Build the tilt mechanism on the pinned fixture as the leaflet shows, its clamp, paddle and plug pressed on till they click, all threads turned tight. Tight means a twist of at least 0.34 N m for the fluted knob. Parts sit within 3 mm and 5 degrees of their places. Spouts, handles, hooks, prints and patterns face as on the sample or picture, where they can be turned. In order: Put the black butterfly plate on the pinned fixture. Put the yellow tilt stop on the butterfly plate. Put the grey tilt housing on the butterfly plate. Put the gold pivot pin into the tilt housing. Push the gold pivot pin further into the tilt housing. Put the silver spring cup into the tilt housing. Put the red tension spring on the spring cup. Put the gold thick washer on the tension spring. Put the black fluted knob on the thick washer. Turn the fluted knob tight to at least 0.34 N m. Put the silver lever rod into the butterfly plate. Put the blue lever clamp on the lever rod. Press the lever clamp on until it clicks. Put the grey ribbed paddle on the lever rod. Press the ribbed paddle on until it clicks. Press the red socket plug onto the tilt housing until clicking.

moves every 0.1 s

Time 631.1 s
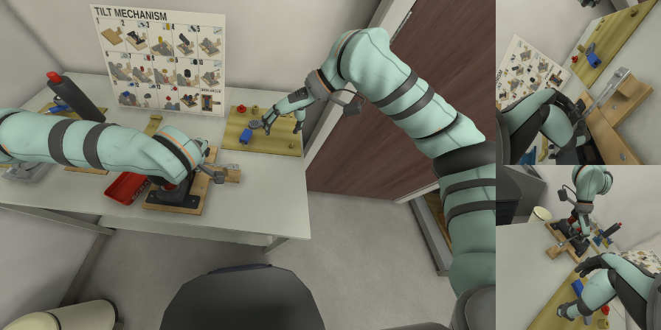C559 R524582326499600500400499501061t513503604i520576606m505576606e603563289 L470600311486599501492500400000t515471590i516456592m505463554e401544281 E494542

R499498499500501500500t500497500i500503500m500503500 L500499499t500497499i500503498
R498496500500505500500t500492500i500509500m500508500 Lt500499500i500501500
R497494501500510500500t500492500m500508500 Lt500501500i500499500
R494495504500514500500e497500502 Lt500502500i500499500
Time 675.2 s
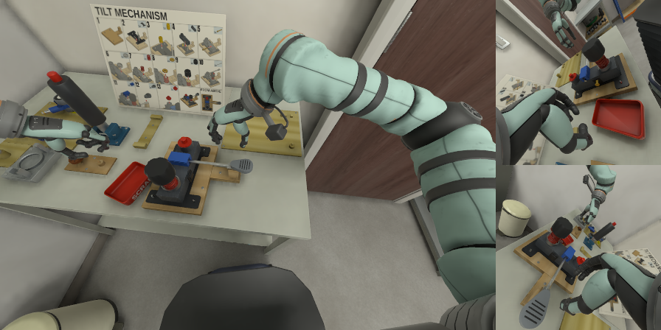C559 R494577312500600501402500521045t512511605i520568605m506568605e585553301 L412585307500600500412500452010t514477590i515444591m505464562e368533228 E494542

R534497487499482500500
R535497487499482500500
R535498487499482499500
R534500487500482499500
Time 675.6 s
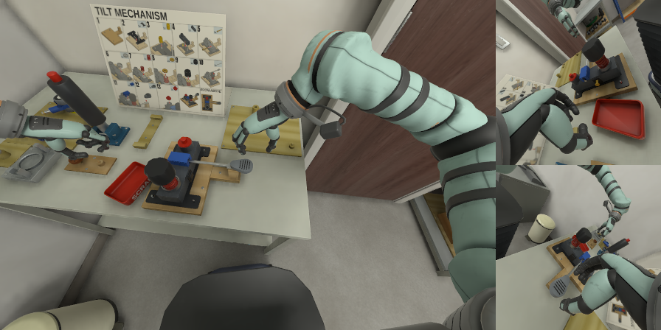C559 R508577306500600500400500494045t513510605i520568605m506568605e598555294 L412585307500600500412500452010t514477590i515444591m505464562e368533228 E494542

R534502488500482500500e521509485
R532504489499483500500
R525507491499486499500
R517509493500489499500
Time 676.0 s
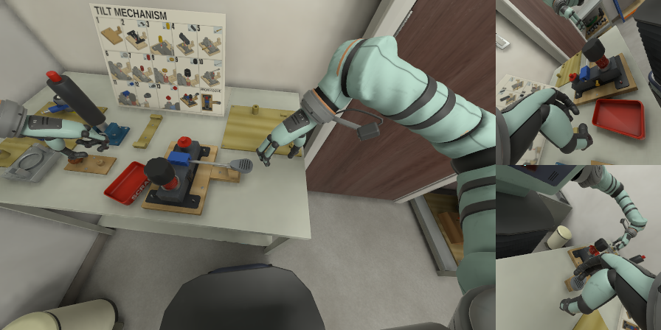C559 R520580302500600500404500471045t513510605i520568605m506568605e606557288 L412585307500600500412500452010t514477590i515444591m505464562e368533228 E494542

R509506496500493500500
hold
hold
hold
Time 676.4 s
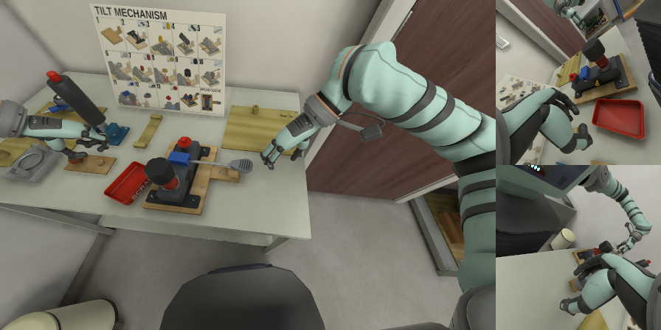C559 R522581301500600500406500467045t513510605i520568605m506568605e608558286 L412585307500600500412500452010t514477590i515444591m505464562e368533228 E494542

hold
hold
hold
hold
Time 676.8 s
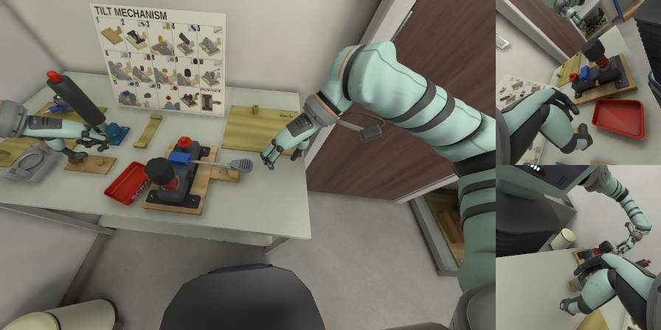C559 R522581301500600500406500467045t513510605i520568605m506568605e607558287 L412585307500600500412500452010t514477590i515444591m505464562e368533228 E494542

hold
hold
hold
hold
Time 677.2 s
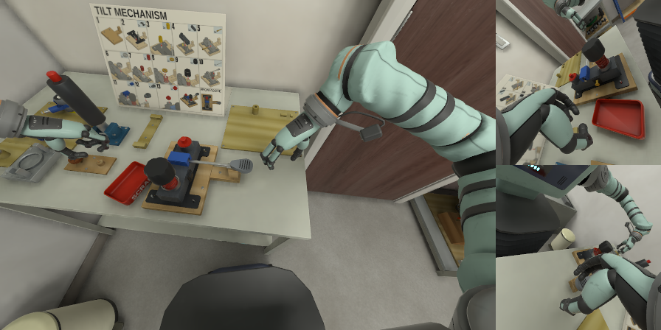C559 R522581301500600500406500467045t513510605i520568605m506568605e608558286 L412585307500600500412500452010t514477590i515444591m505464562e368533228 E494542

done
